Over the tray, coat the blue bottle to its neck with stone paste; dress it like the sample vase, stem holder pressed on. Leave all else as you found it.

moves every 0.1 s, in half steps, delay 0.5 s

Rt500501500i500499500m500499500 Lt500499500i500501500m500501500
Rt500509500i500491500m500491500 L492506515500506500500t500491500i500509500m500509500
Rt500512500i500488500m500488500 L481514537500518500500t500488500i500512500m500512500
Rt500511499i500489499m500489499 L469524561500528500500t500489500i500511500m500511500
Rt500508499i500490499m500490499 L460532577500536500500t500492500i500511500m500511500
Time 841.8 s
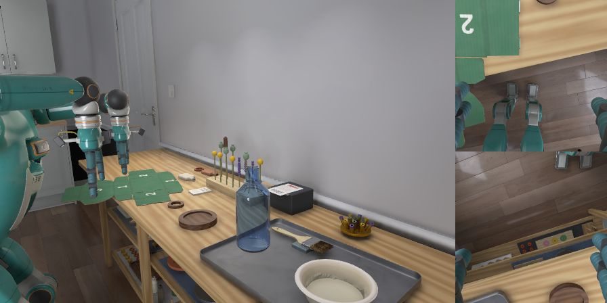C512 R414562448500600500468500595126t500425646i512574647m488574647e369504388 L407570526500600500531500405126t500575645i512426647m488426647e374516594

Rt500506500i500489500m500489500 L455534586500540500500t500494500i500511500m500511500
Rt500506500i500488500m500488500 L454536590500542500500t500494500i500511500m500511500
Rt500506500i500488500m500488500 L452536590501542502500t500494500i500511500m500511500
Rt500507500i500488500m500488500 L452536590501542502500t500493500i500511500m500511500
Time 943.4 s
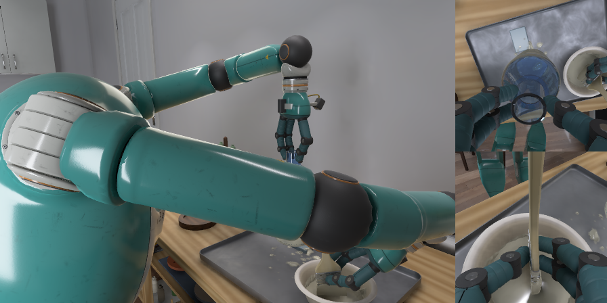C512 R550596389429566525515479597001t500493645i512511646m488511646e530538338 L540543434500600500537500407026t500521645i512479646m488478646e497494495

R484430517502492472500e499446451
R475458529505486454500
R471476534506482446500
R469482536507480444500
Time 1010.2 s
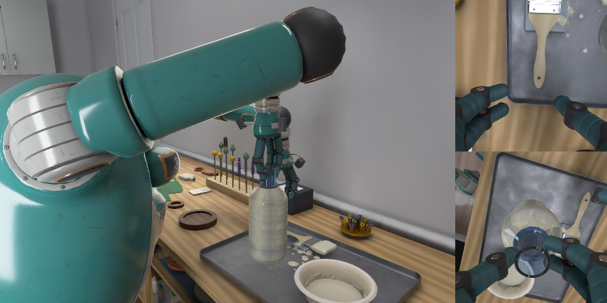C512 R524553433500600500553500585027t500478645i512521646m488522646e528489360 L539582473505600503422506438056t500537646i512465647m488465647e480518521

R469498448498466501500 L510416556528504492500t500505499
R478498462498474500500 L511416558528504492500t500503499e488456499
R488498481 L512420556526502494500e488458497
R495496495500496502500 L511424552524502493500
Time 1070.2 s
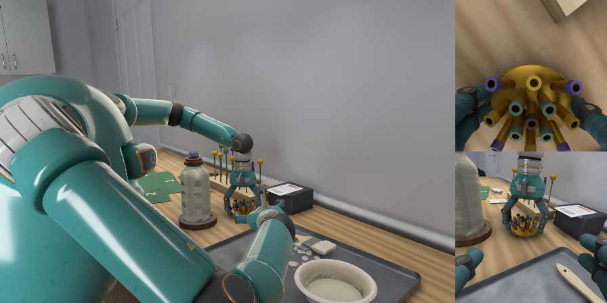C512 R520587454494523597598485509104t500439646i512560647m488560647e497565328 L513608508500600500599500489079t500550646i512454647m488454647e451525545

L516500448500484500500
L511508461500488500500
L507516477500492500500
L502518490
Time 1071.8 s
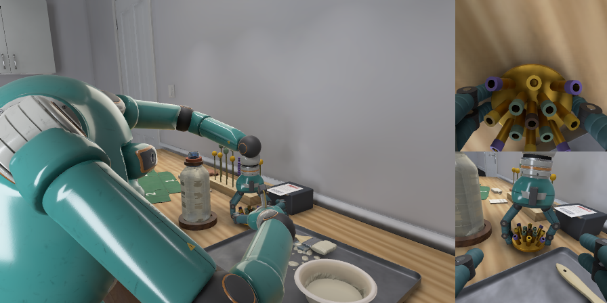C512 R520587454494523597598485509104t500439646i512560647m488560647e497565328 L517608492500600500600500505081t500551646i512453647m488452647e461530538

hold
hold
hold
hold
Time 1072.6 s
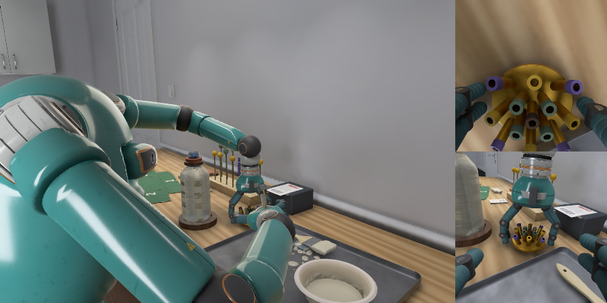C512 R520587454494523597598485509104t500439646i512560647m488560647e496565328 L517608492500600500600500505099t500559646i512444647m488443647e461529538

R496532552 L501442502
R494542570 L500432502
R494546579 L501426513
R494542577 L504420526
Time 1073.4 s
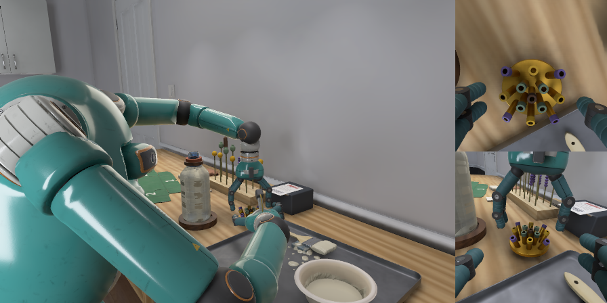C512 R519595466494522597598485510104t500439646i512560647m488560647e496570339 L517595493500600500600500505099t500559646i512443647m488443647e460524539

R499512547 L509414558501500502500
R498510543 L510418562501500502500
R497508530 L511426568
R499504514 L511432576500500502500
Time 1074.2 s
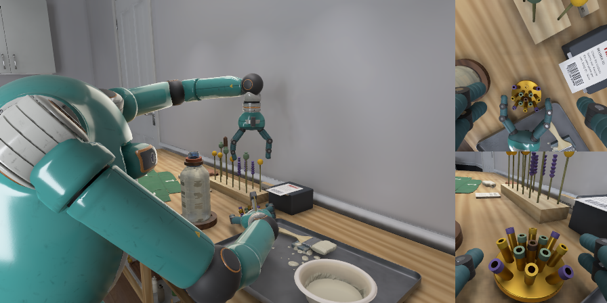C512 R518604490494523597598485510104t500439646i512560647m488560647e493576365 L521558515497600500600503506099t500559646i512443647m488443647e453506543

L513488583
L510496564501498502500
L505498538
L502500517
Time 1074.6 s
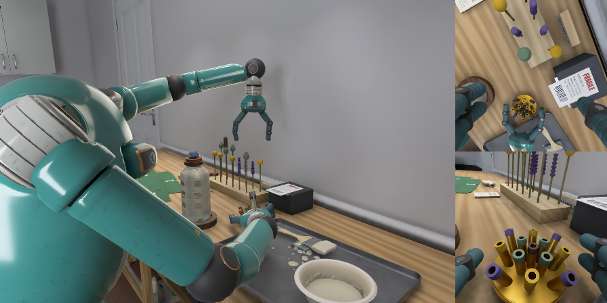C512 R518604491494523597598485509104t500439646i512560647m488560647e492576367 L523546533494600500600506506099t500559646i512443647m488443647e453502543

hold
hold
hold
Rt500506500m500494500
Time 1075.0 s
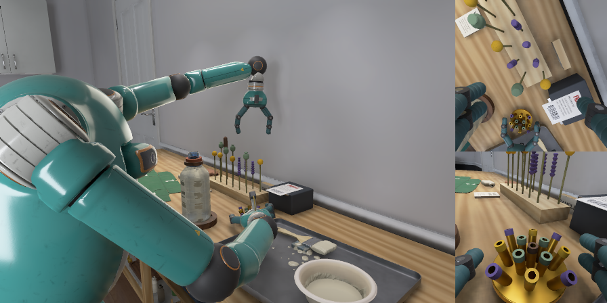C512 R518604491494523597598485509104t500439646i512560647m488560647e492576367 L526544549492600499599508507099t500559646i512443647m488443647e457501540

Rt500515502m500488501
Rt500515502m500488501
Rt500514501m500488501
Rt500509500m500488500
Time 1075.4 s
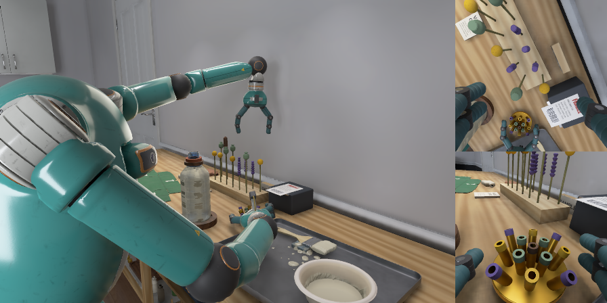C512 R518604491494523597598485509104t500439646i512560647m488560647e492576367 L526544551492600500599508507099t500559646i512443647m488443647e457501540

Rt500507499m500488500
Rt500506499m500488499
Rt500507499m500488499
Rt500509499m500488499
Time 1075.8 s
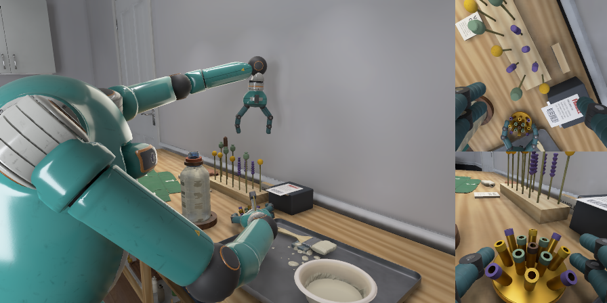C512 R518604491494523597598485509085t500453647i512560647m488549648e492576367 L526544551492600500599508507099t500559646i512443647m488443647e457501540

Rt500510498m500488498
Rt500511498m500488498
Rt500511498
Rt500512497m500488498
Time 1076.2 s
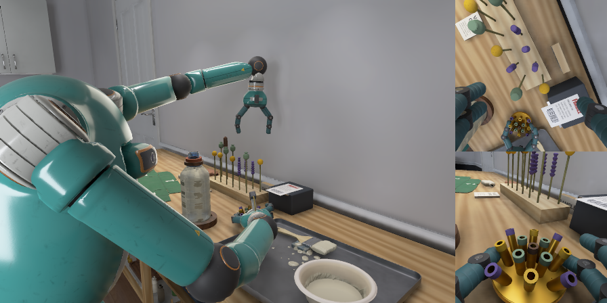C512 R518605491494523597598485509074t500459647i512560647m488539648e492576367 L526544551492600500599508507099t500559646i512443647m488443647e457501540

hold
Rt500501500m500493499 Lt500496500
Rt500501500m500487498 L502486500t500488500i500508500m500508500
R500502500m500484497 L504470501t500487500i500510500m500510500
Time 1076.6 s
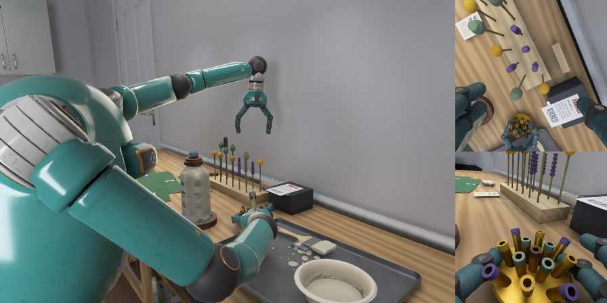C512 R518604491494523597598485509068t500463646i512560647m488536647e492576367 L526544551492600500599508507099t500559646i512443647m488443647e457501540

R500504500t500505500m500485497 L503502503500502500500i500510500m500510500
Rt500509499m500486497 L499562506t500495500i500510500m500511500
R500504500t500514499m500486497 L496602509500500502500t500497500i500511500m500511500
L496606507t500496500i500511500m500511500
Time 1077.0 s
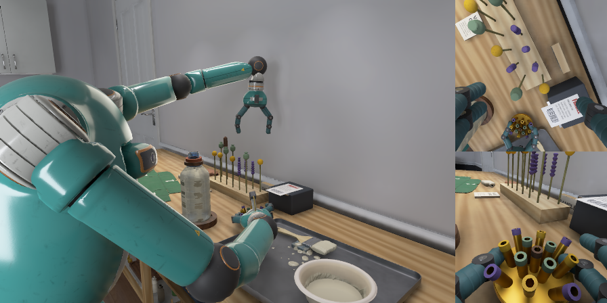C512 R518604491494523597598485509069t500463646i512560647m488537647e492576367 L526544551492600500599508507096t500557646i512444647m488443647e457501540

L499590504t500494500i500512500m500512500
L500566502t500492500i500512500m500512500
L500538502t500489500i500513500m500513500
Lt500488499i500512499m500512499
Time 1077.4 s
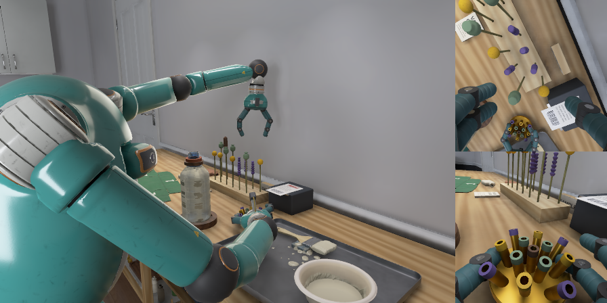C512 R518605491494523597598485509070t500461646i512560647m488534647e492576367 L526550551492600500599508506072t500545646i512456647m488457647e458503540

Lt500488499i500507499m500506499
Rt500502499 Lt500491500i500502500
Rt500503498 Lt500492498i500508498m500508498
Rt500505497i500504501 Lt500496500i500502500m500502500
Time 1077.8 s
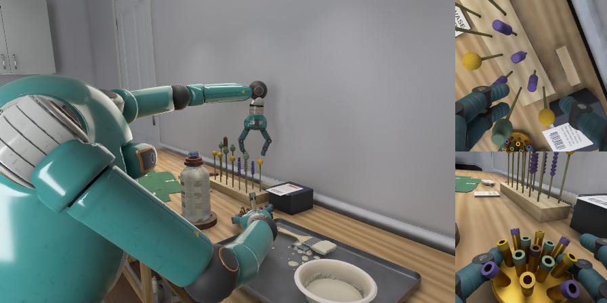C512 R518605491494523597598484509068t500463646i512560647m488536647e492576367 L525567552492600500599508506051t500538646i512471647m488471647e456511542

Rt500510497 Lt500494499i500505499m500504499
Rt500514498i500505501m500486497 L500500500t500484495i500511496m500511497
Rt500517498i500506500 Lt500500501i500499500m500500501
Rt500519499i500507500 Li500495501m500495501
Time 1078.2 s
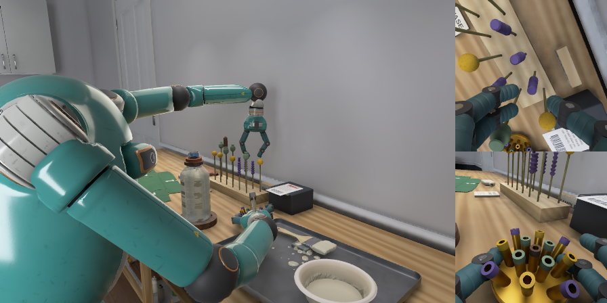C512 R518605490494523597598484509069t500461646i512560647m488535647e492576367 L525568552492600500599508506029t500525645i512479647m488479646e456511542

Rt500520499i500508499 Lm500493502
Li500496501
hold
hold
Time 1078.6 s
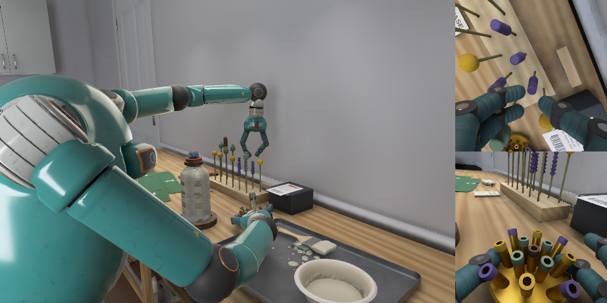C512 R517605491494523597598484509071t500462645i512566648m488534647e492576367 L525568552492600500599508506008t500513642i512488644m488488644e456511542

hold
L502520500498500501500
L504540501495500503500
L504546501
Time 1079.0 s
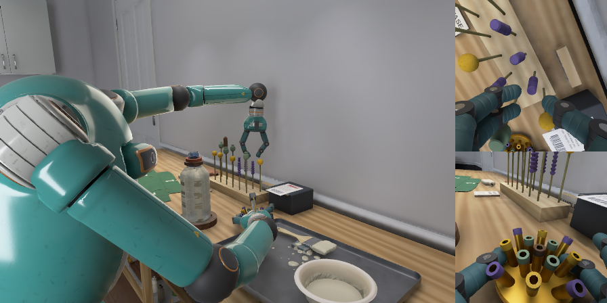C512 R518605490494523597598485509072t500467647i512574647m488539647e492576367 L525568552492600500599508506022t500520645i512481646m488481646e456511542

L501538502
L500522500
L500508500
hold
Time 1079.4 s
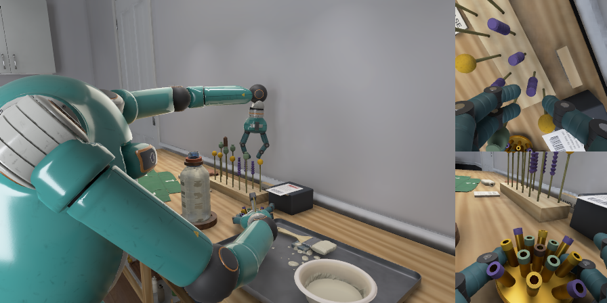C512 R518605490494523597598485509072t500468647i512575647m488539647e492576367 L526571552491600499599509506023t500521645i512481646m488481646e456512542

hold
Lt500498500i500501500m500502500
Lt500495500i500504500m500505500
hold
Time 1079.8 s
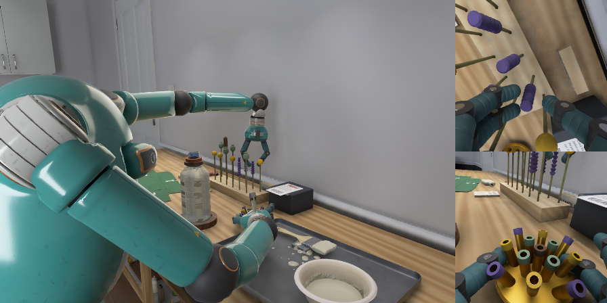C512 R518605491494523597598485509072t500468647i512575647m488539647e492576367 L526577553490600498599510506023t500521645i512481646m488481646e458516541

Lt500495500i500504500m500505500
Lt500495500i500504500m500505500
Lt500495500i500504500m500505500
Lt500495500i500504500m500505500
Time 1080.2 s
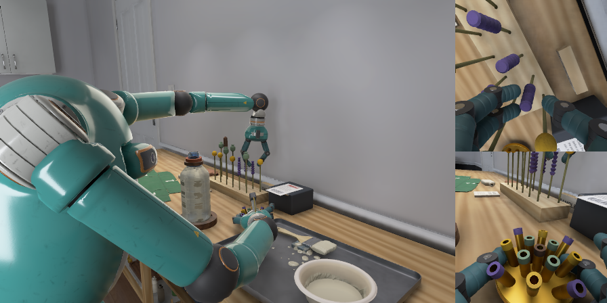C512 R518605491494523597598485509072t500468647i512575647m488539647e492576367 L526577553490600498599510506021t500520645i512481646m488482646e458516541

Lt500495500i500504500m500505500
Lt500499500i500504500m500505500
Lt500498499i500502500m500502499
Lt500495497i500503498m500503498
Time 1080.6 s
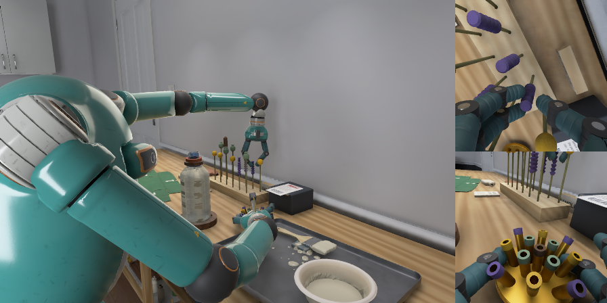C512 R518605491494523597598485509072t500468647i512575647m488539647e492576367 L526577553490600498599510506009t500513645i512486646m488488647e458516541

Lt500494497m500502498
Lt500493498i500504499m500503499
Li500505498
Lt500496499m500501500
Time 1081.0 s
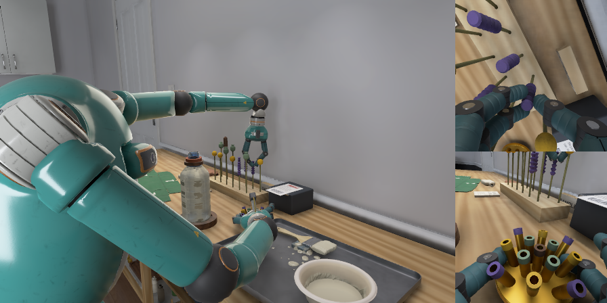C512 R518605491494523597598485509072t500468647i512575647m488539647e492576367 L526577553491600498599510506003t500511646i512489647m488492647e458516541

L500498500t500498499
L500478500i500505498
L500448500
L500420500m500499500
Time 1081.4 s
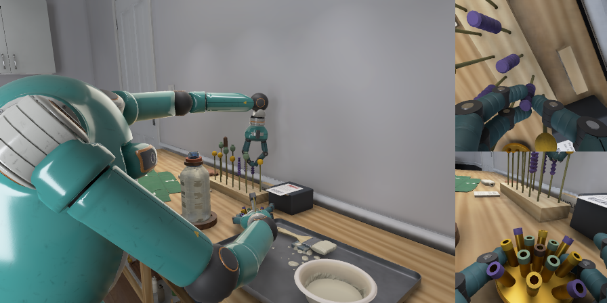C512 R518605491494523597598485509072t500468647i512575647m488539647e492576367 L526577553490600498599510506000t500508645i512488647m488494646e458516541

L498402500
L499396496
L502394492
L504402472503502503500
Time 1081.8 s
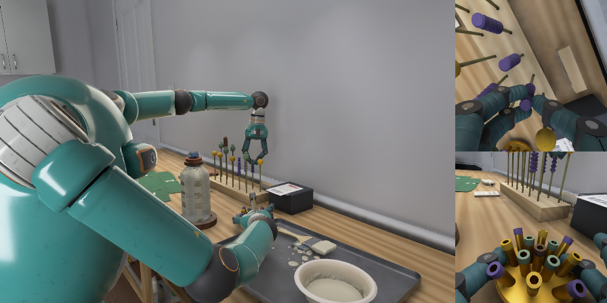C512 R518605491494523597598485509072t500468647i512575647m488539647e492576367 L526574553490600498599510506001t500509645i512488646m488494646e458515541

L508416448507500506500e518452475
L514452421510500509500e521454472
L516486403512500511500e524460469
L516518397512500511500e530474468
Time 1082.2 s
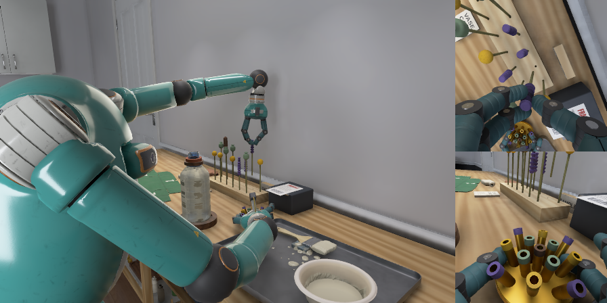C512 R518605491494523597598485509072t500468647i512575647m488539647e492576367 L526553552491600498599509506001t500509645i512488646m488493646e458507540

L518532397512500509500e534492467
L515538399512500509500e540494460
L516540397512500509500e546496451
L518538397512500509500e550502444
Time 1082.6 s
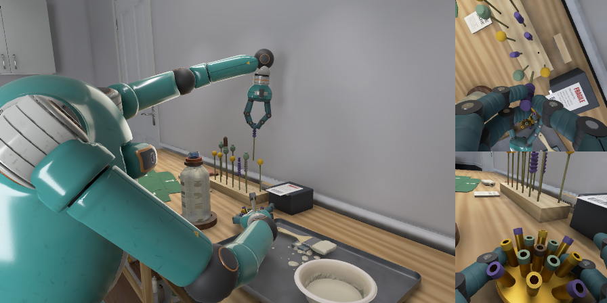C512 R518605491494523597598485509072t500468647i512575647m488539647e492576367 L528538540487599504599513506001t500509645i512488646m488493646e462497536

L517540399510500511500e552502434
L517538399510498509500e554504426
L517534399513500507500e551512422
L515542399512500509500e554520410
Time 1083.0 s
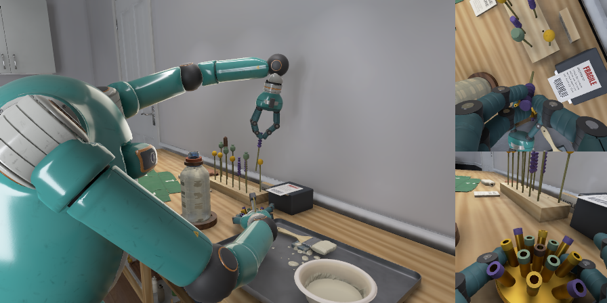C512 R518605491494523597598485509072t500468647i512575647m488539647e492576367 L532545518479597513598520508001t500509645i512488646m488493646e469493528

L517540399512500509500e546516398
L517536401512500509500e542522391
L516536405510500509500
L507538434509500506500
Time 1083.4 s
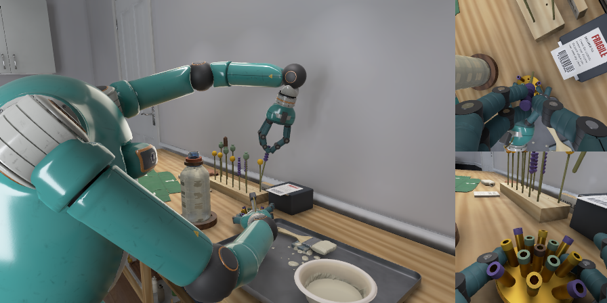C512 R518605491494523597598484509072t500468647i512575647m488539647e492576367 L535553496473594522596525511001t500509645i512488646m488493646e480493514

L499538467
L497526493502500500500
L498510500
L500502500
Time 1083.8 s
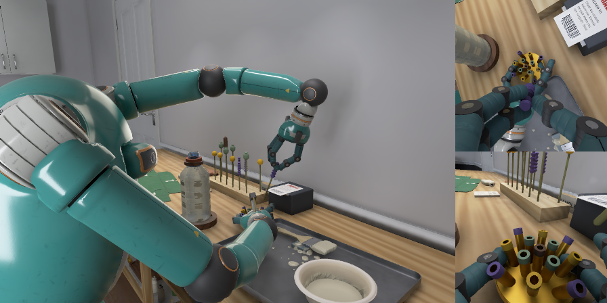C512 R518605491494523597598485509072t500468647i512575647m488539647e492576367 L538562474466589531594531513001t500509645i512488646m488493646e491498493

hold
hold
L497508505499500496500
L491518510499502494500
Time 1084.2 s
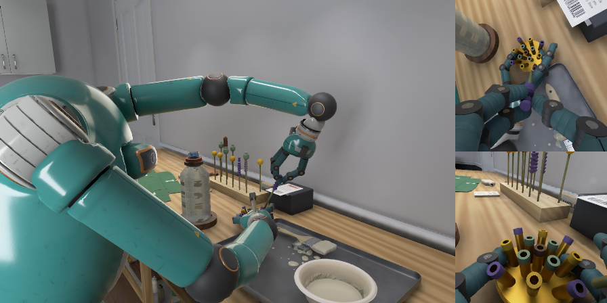C512 R518605491494523597598485509072t500468647i512575647m488539647e492576367 L539568468464587534593533514001t500509645i512489646m488493646e494504482

L491514510499502494500
L497506505
hold
hold
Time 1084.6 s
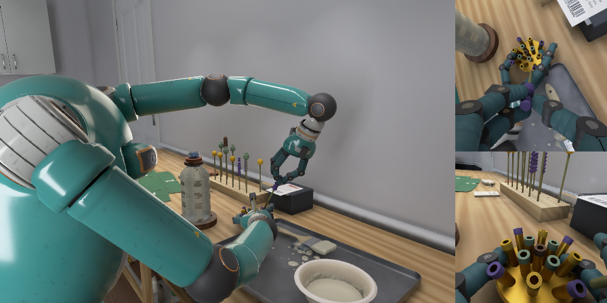C512 R518605491494523597598485509072t500468647i512575647m488539647e492576367 L539568468465587533594532514001t500509645i512489646m488493646e494504482

L504500501
L506502501
hold
L502502499
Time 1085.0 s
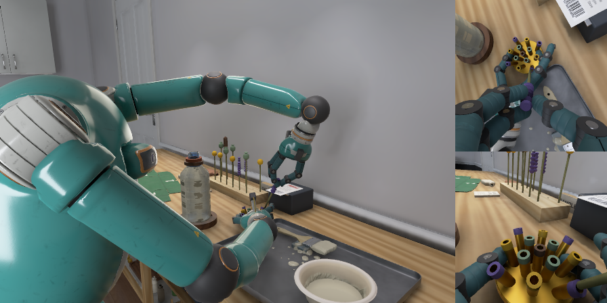C512 R518605491494523597598485509072t500468647i512575647m488539647e492576367 L538571470468589533595529513001t500509645i512489646m488493646e493503487

hold
hold
L496498499499502496500
L494496499498504491500
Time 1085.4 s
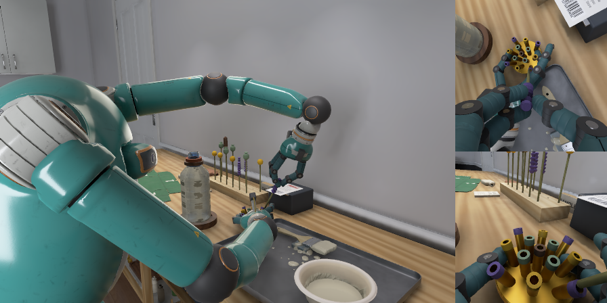C512 R518605491494523597598485509072t500468647i512575647m488539647e492576367 L538571470468589533595529513001t500509645i512489646m488493646e493503487

L494496499500502492500
hold
L500500500500500500500
hold
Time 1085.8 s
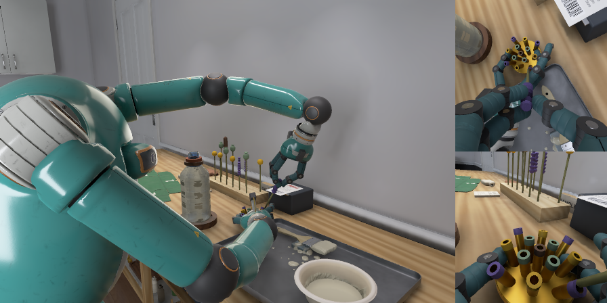C512 R518605491494523597598485509072t500468647i512575647m488539647e492576367 L538571469468589533595529513001t500509645i512489646m488493646e493504486

hold
L499500504497500497500
L499498504495500495500
L499498504495500497500
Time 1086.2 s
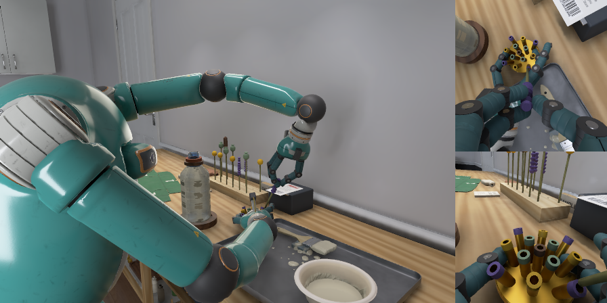C512 R518605491494523597598485509072t500468647i512575647m488539647e492576367 L538571469473590534596525511001t500509645i512489646m488493646e492501490

Lt500496498i500505498
L500500500500500500500
hold
hold
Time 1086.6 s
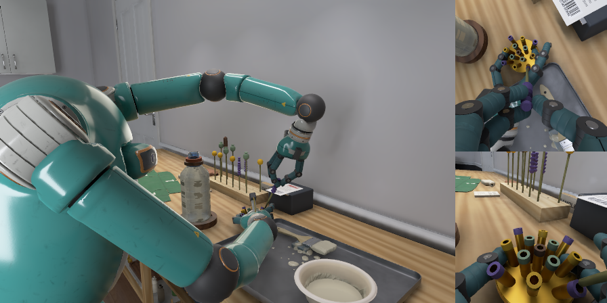C512 R518605490494523597598485509072t500468647i512575647m488539647e492576367 L538570470474591532597524511001t500509645i512489646m488493646e492501491

L500504498
L502508499
L501512502
L499512504
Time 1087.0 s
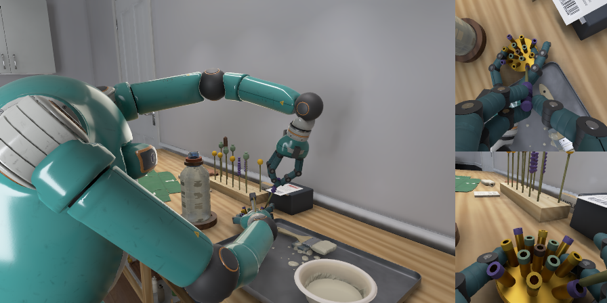C512 R518605491494523597598485509072t500468647i512575647m488539647e492576367 L538570470475592531597523510001t500509645i512489646m488493646e491500493

L497512505
L495514505
Lt500495498m500501500
hold
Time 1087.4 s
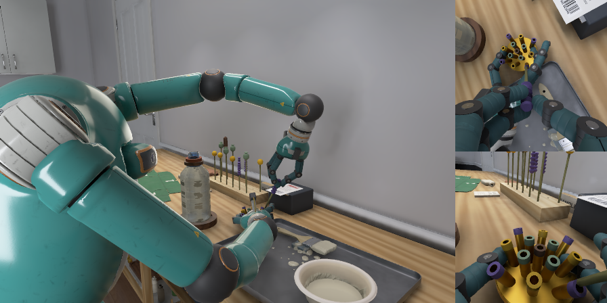C512 R518605491494523597598485509072t500468647i512575647m488539647e492576367 L538571470475592531597523510001t500509645i512489646m488493646e491501492

L500502502
hold
hold
L500496500
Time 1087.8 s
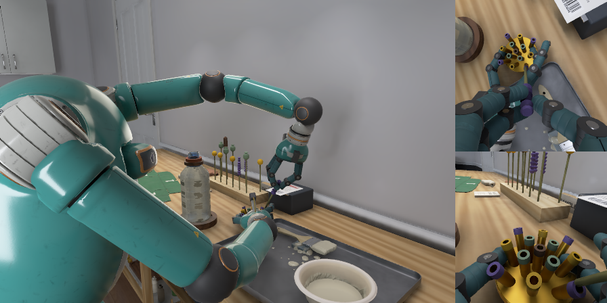C512 R518605491494523597598485509072t500468647i512575647m488539647e492576367 L537573470475592531597523510001t500509645i512489646m488493646e491502493

L500490498
R502496500 L501486494
R500494500 L501486494
L501492496
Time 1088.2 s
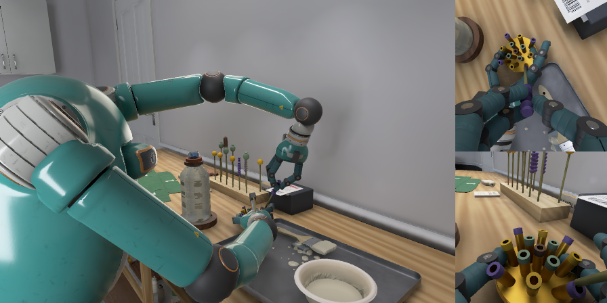C512 R518605491494523597598485509072t500468647i512575647m488539647e492576367 L537573470475592531597523510001t500509645i512489646m488493646e491502493

hold
hold
Rt500490500i500501499m500508500
Rt500470498m500522498
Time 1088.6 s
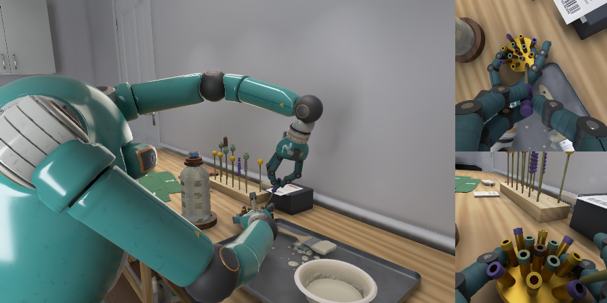C512 R518605491494523597598485509072t500468647i512575647m488539647e492576367 L538571470475592531597523510001t500509645i512489646m488492646e491501493

Rm500523498
Rt500473496
Rt500495499m500500501
Rt500504501m500493501
